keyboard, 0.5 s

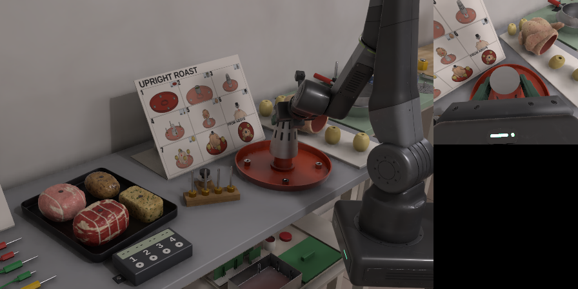R 218 607 1383, -15 63 76, 98 0 18, 61. Camera 763, 1 45 89, 100 -2 0

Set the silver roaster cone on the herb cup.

> f36 x8
